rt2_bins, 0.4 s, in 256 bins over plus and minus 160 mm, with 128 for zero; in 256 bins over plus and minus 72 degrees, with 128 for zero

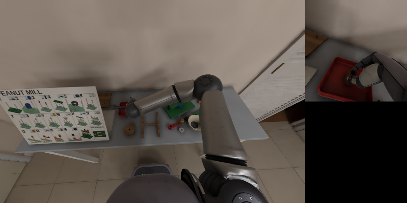R 480 124 42, 14 45 -88, 96 -28 1, 6, tips 13 26 104, 13 52 105, 6 38 52, -9 35 47. Base. Head -4 54. Camera 125 -6 574, 59 -4 -81, -7 -100 0

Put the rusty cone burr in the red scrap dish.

0 128 128 127 128 128 128 255 128 128 128 128 128 128 128 128 128 128 128 128 128 128 128 128 128
